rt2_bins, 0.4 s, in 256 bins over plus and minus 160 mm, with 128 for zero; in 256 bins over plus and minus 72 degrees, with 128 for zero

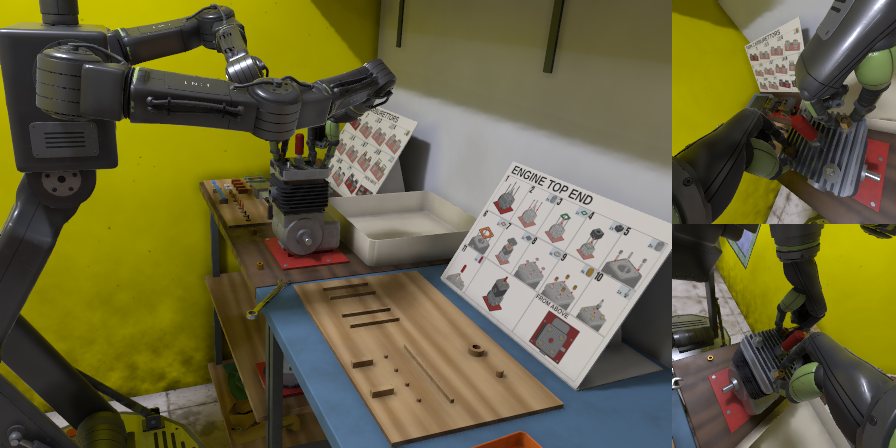R 526 -33 239, -8 3 -100, -56 82 7, 5, tips 15 33 124, 15 61 126, 6 44 74, -10 40 66, -22 39 60. L 452 37 237, 8 1 -100, -65 -76 -6, 5, tips 15 -32 124, 15 -61 125, 6 -43 74, -10 -40 66, -22 -39 59. Base. Camera 102 -1226 559, 34 87 -35, 94 -35 4

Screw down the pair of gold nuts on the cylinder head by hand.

0 128 128 128 127 128 119 255 129 130 127 129 124 127 128 128 128 128 128 128 128 128 128 128 129 128 128 127 119 252 128 128 128 128 130 128 128 128 128 128 128 128 128 128 128 128 128 128
